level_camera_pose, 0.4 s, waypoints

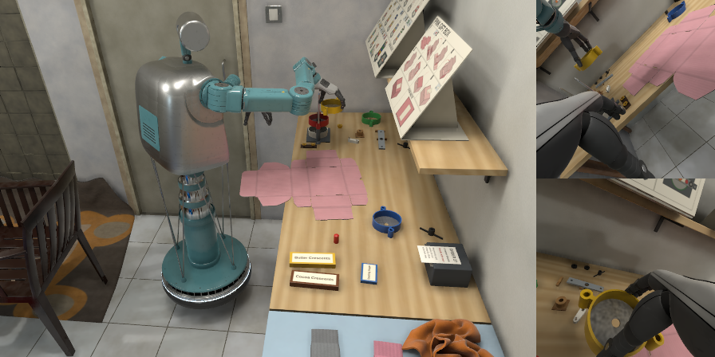R 259 752 1836, 20 94 27, 84 -2 -55, 96, tips 15 -13 123, 21 101 125, 5 100 126. L -92 853 1876, 4 100 0, -99 4 12, 96, tips 15 12 123, 21 -106 124, 4 -106 125. Base. Camera 988, -2 53 85, 100 5 0
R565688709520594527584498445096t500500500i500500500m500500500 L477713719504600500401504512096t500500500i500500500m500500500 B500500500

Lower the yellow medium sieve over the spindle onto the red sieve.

R557677737509594532597498478083t500517504i500489502m501494500
